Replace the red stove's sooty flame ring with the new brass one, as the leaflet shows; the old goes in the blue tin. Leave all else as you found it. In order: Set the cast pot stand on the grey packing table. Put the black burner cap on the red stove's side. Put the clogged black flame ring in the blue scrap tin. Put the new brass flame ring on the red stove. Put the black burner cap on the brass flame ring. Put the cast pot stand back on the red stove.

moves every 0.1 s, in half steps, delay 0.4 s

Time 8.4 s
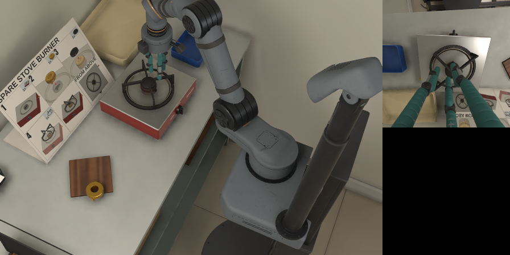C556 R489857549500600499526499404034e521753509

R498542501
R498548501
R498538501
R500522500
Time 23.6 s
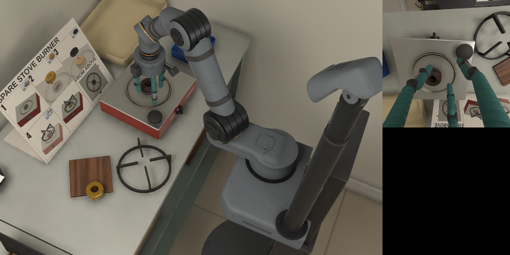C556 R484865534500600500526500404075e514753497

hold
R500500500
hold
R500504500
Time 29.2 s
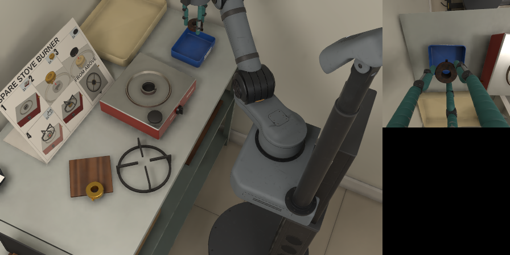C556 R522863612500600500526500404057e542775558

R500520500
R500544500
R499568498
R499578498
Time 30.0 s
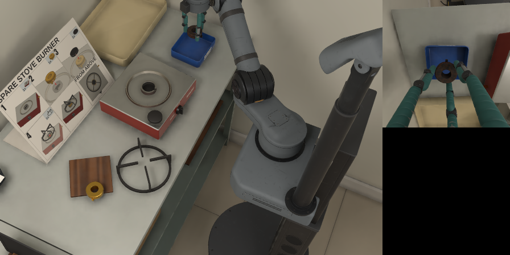C556 R522875612500600500526500404057e541778560

R499532498
R500520500
R502508499
hold
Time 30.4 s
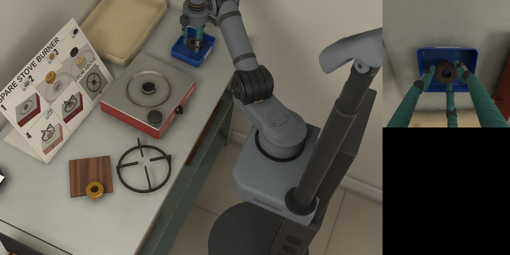C556 R522890612500600500526500404056e540787563

hold
R500498500
hold
hold
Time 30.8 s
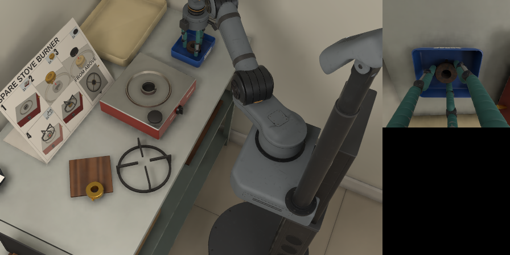C556 R522894612500600500527500404056e539790564

hold
R500500500500500500513
hold
hold
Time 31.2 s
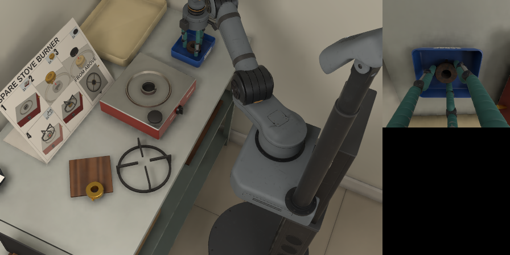C556 R522894612500600500526500404056e539790564

hold
hold
hold
hold
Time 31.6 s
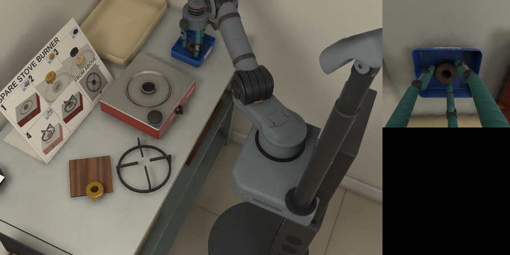C556 R522894612500600500526500404066e539790564

hold
R500476500
R500446500
R499420498500502500500
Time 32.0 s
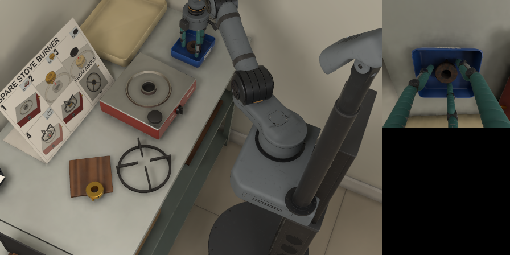C556 R522894612500600500526500404070e539790564

R497406492500504500500
R488408475499508498500
R476418451499512498503
R463444428499516498500
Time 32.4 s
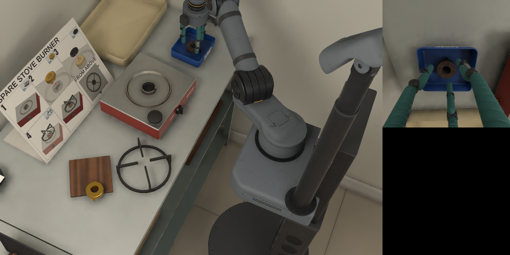C556 R522886612500600500526500403070e539786563

R456470414497516499500
R454490408497516499500
R453498406499516498500
R454500403499514498500
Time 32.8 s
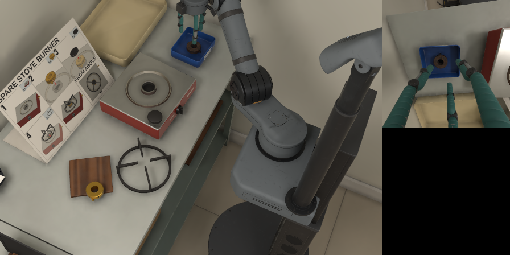C556 R519869607500600501521501402071e539772555

R454500403499514498500
R453500406497514499500
R453500406497514499500
R453500406499516498500
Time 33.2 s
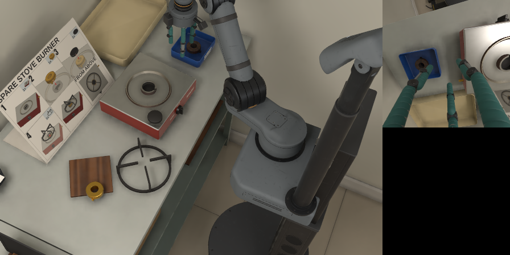C556 R508865584500600501507501400073e533762541

R453498406500516500500
R453498406500514500503
R456500407497514499500
R454500408497514499500
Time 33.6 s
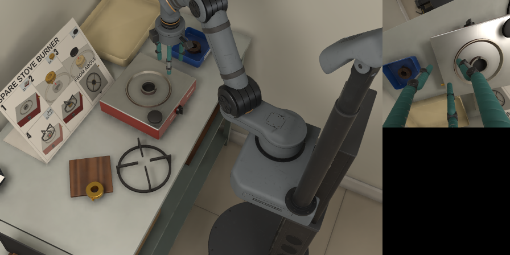C556 R498865563500600500496500400073e526756527

R453500406500514500500
R453500406500514500500
R455500405498516501500
R453500406498516501500
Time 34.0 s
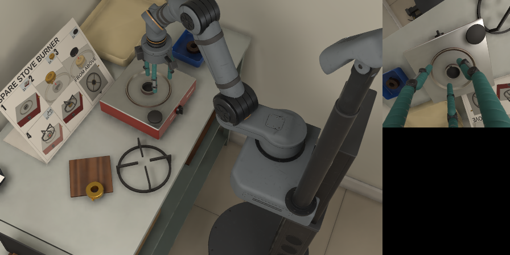C556 R488865543500600500484500401076e520753512

R453500406499514498500
R453500406499514498500
R452502409498514501500
R454500408499514503500
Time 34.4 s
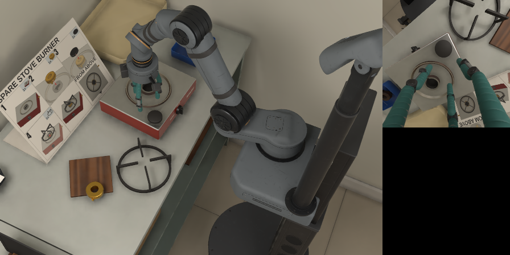C556 R477865522500600501472500404076e514751499

R453500406500514500503
R453500406500514500500
R453502406500516500500
R452500409498516501500
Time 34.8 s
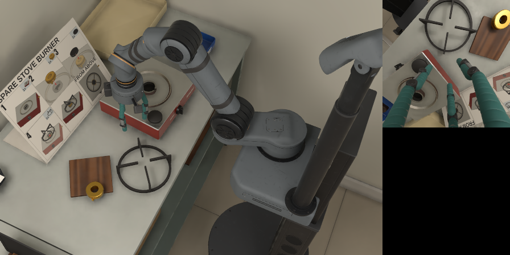C556 R467865501500600500462500408076e508752486

R454500408498514501500
R453500406499514503500
R453502406501514502500
R455514412500514500500
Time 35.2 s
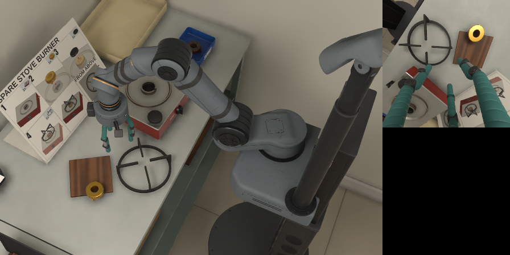C556 R456865480501600500451501413079e502755473

R460530421498514501500
R471550447499512503500
R485564474499508503500
R495560493
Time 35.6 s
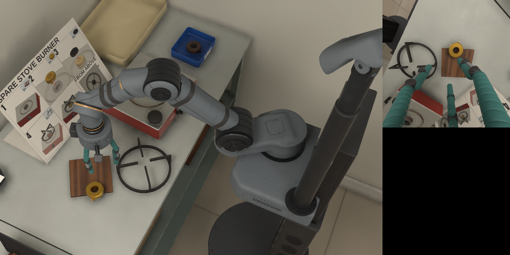C556 R446865460501600501441501419079e497760460

R499546503498502501500
R499524503
hold
R501500502
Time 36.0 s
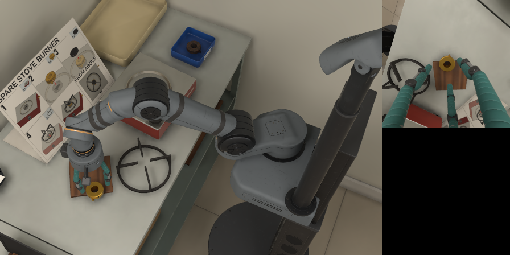C556 R441877449501600501435501424079e490769452

R501500502
R500502500501500502495
R499516498
R499532498500500500495
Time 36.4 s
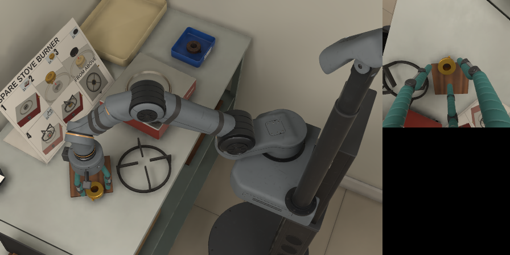C556 R441881450501600500434500424079e487772452

R497540499
R498540501
R500532500
R500522500
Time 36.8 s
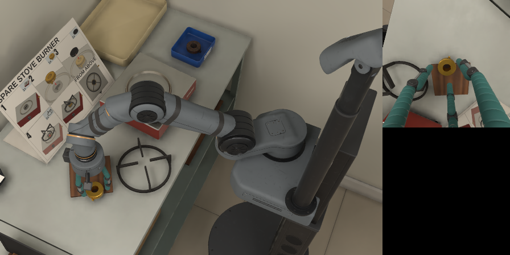C556 R441884450500600501434500424073e487772452

R500512500
R500504500
hold
R500500500500500500471
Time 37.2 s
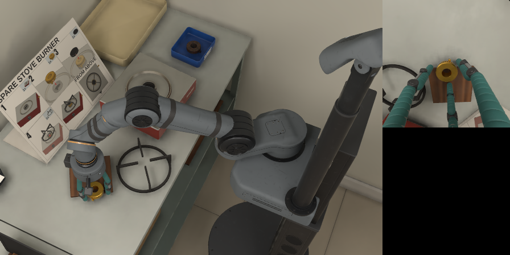C556 R441892450500600500434501425072e484778452

R500500500
hold
hold
hold
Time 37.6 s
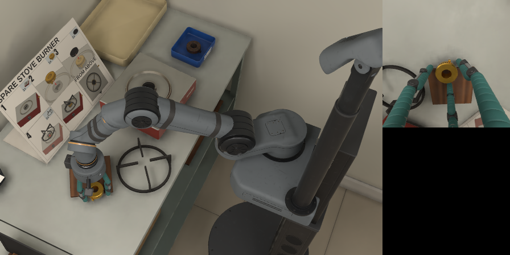C556 R441893450500600500434500425072e484779452

hold
hold
hold
hold
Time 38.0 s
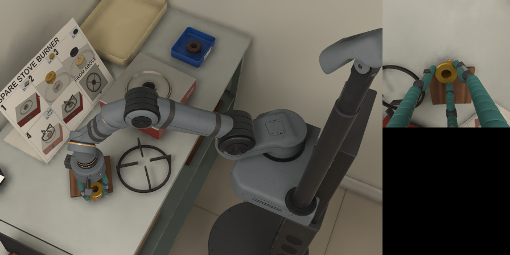C556 R441893450500600500434500425057e484779452

hold
R500472500500496500500
R500444500500492500500e522466497
R500416500498484501500e530452499
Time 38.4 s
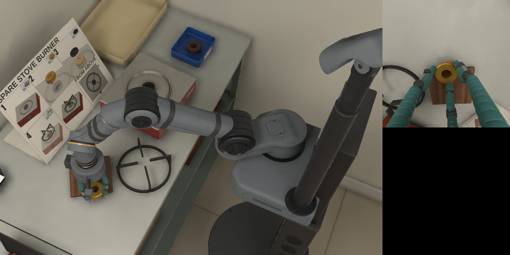C556 R441893450500600500434500425057e484779452

R501400502500478500500
R508400519500474500500
R517414542500472500500
R528446570500470500500
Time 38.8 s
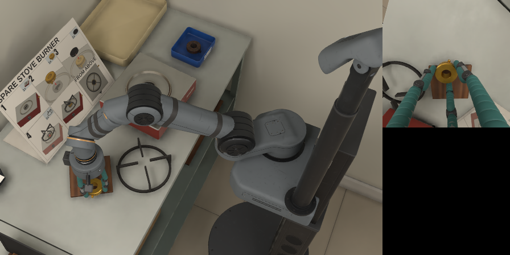C556 R441885450500600500438500422057e486775452

R536474589499470498500
R539492597499472498500
R539498597502472499500
R541498596502472499500
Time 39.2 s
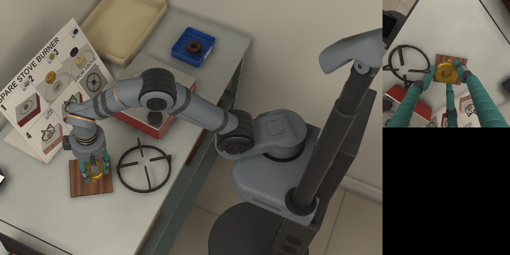C556 R443865456499600500455499411056e494763455

R541496596502472499500
R539496597500472500500
R541498596499472498500
R541498596501472497500
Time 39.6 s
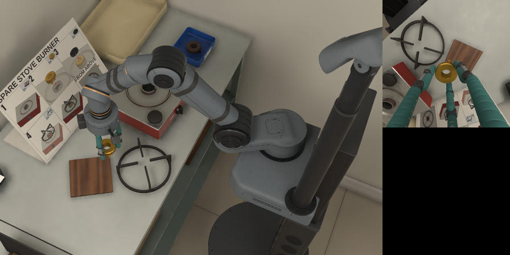C556 R452864477499600500476500403056e500757468

R541498596502472499500
R541498596500472500500
R541498596500472500500
R541498596500472500500
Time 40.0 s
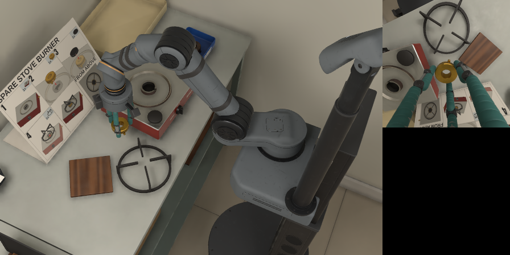C556 R461864498500600500498500400056e504754481

R540498594502472499500
R539496592502472499500
R536498589500474500500
R533508577500478500500
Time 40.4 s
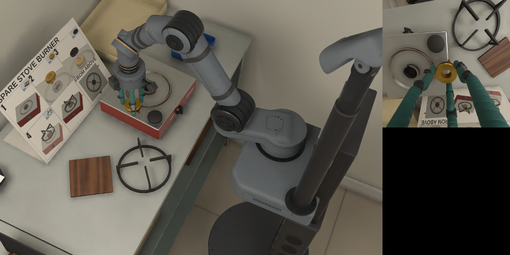C556 R470864519500600500520500402056e509753495

R526518560501482502500
R513524533503490501500
R504526509502496499500
R500516500
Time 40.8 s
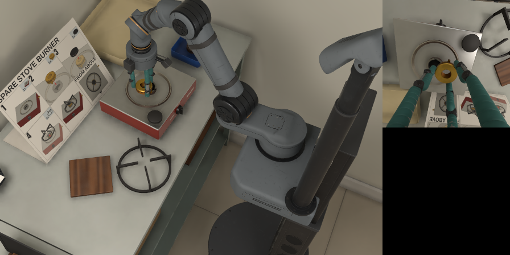C556 R478864539500600499539499408056e514754509

hold
hold
hold
hold
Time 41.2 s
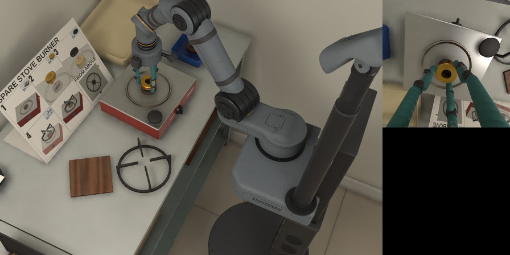C556 R481870546500600500546500411056e514757516

R500502500500502500500
R501506502
R501508502
R501508502
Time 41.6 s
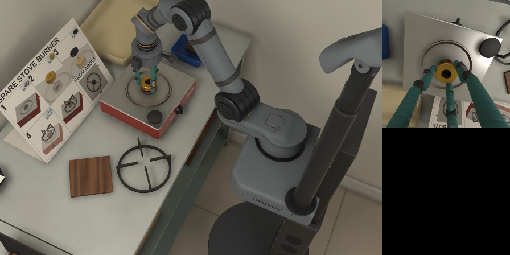C556 R481870546500600500546500411056e514757516

R502510499
R502510499
hold
R500498500
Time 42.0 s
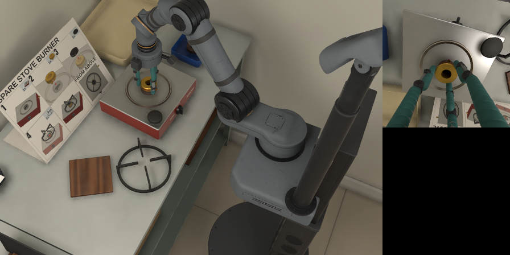C556 R481872546500600500545500411056e513758517

hold
hold
hold
hold
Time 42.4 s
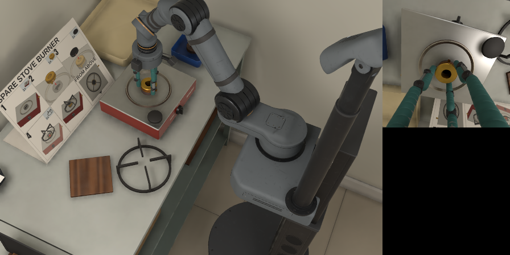C556 R481873546500600500545500411056e513759517

hold
R502500499500502500517
hold
R500500500500500500500
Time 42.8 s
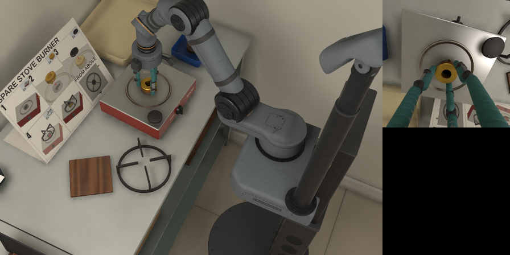C556 R481873546500600500545500411056e513759517

hold
R500500500
hold
hold
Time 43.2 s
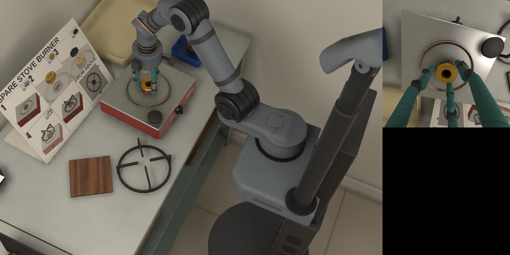C556 R481873546500600500544500410067e513759517

hold
R502474499
R502452492500504500500
R510458457500510500500
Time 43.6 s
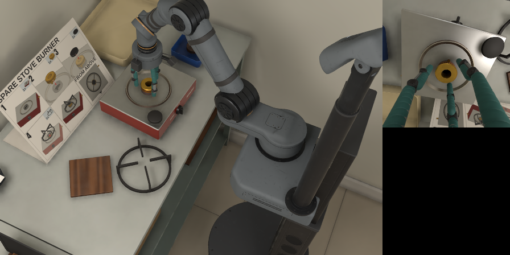C556 R481873546500600500544500410074e513759517

R516478421500514500497
R520492404499516498500
R521498403499516498500
R519500414499514498500
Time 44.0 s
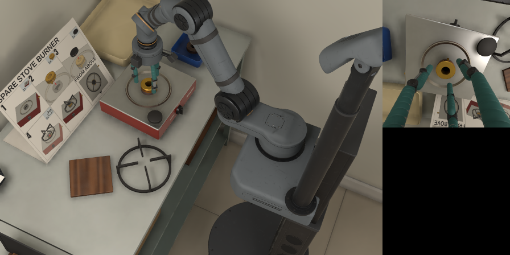C556 R481866544499600501542501409074e515756515

R517500425499512498500
R512510446
R507518468499502498500
R504514485
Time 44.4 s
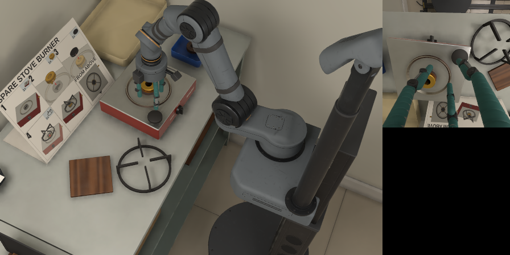C556 R486865524499600501531501405073e519749501

hold
hold
hold
R498518501
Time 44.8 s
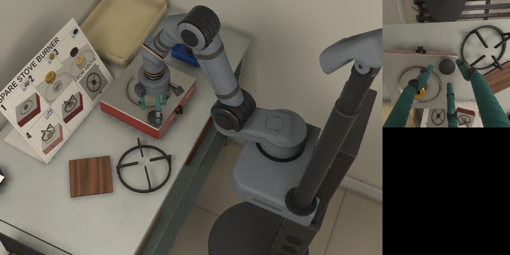C556 R488867514500600501527501404071e519747494

R498536501
R500538500
R500528500
R499514498
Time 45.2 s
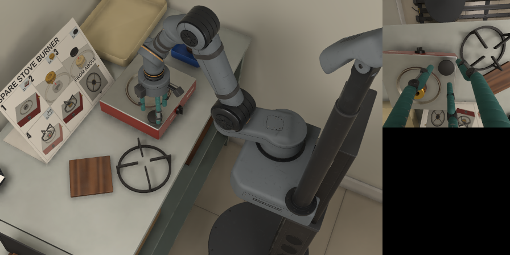C556 R488868514500600500527500404071e519747494

R500504500
R500500500
R500500500500502500467
hold
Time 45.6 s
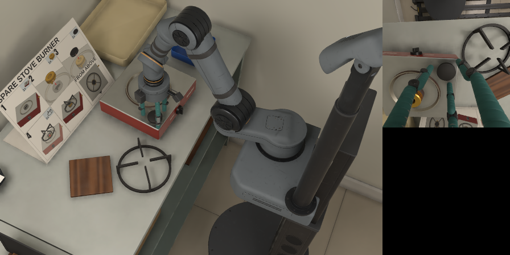C556 R488875514500600500527500404071e514750497

hold
hold
hold
hold
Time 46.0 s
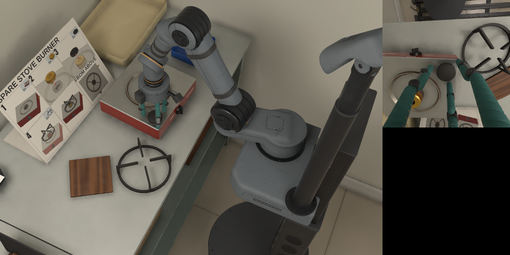C556 R488875513500600500526500404067e513751497

hold
hold
hold
hold
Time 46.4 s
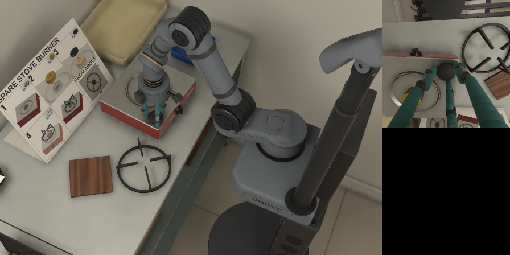C556 R488875513500600500526500404051e513751497

R500478500
R499454506
R495444525
R491448547
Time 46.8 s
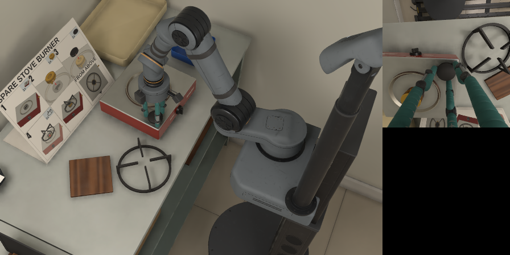C556 R488875513500600500526500404050e513751497

R484470572
R481490586
R481500586
R483500582
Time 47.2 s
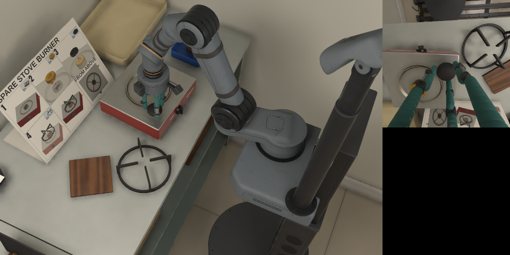C556 R487866517500600500526500404050e518747495

R485500571
R488504557
R492512534
R497516517501500502500
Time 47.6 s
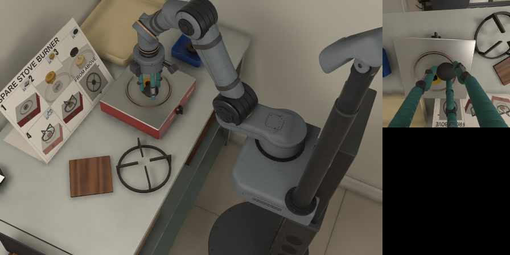C556 R483863535501600499526499404050e518750506

R497510507
hold
R500500500
hold
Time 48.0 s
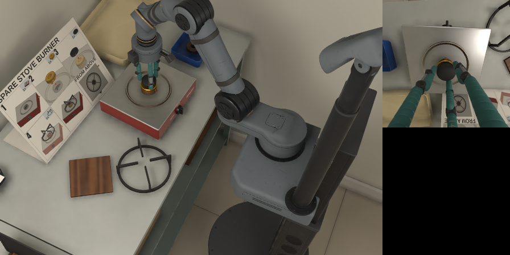C556 R481865545500600500526499404050e516755514

hold
R500502500
R500506500
R500510500
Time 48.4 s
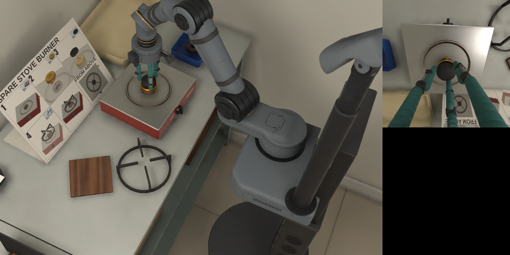C556 R481866546500600500526500404050e515756515

R500510500
R500510500
R500508500
R500504500
